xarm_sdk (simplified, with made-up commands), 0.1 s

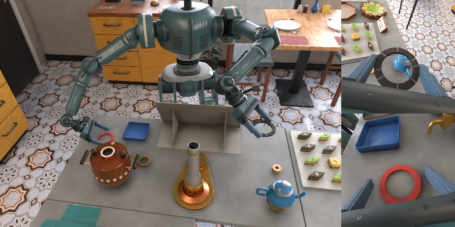R 303 -489 23, 5 80 -60, 100 -7 -1, 106. L 653 195 330, 52 61 -60, 76 -65 0, 85. Base. Camera 1352 -163 1024, -76 2 -64, 8 100 -5
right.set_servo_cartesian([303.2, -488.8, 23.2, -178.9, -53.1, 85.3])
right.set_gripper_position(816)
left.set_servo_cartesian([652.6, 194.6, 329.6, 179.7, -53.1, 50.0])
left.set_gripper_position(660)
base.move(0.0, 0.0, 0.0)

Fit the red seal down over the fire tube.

right.set_servo_cartesian([303.5, -488.6, 15.3, -179.1, -53.0, 85.3])
left.set_servo_cartesian([652.5, 194.5, 329.7, 179.7, -53.2, 50.0])
left.set_gripper_position(537)
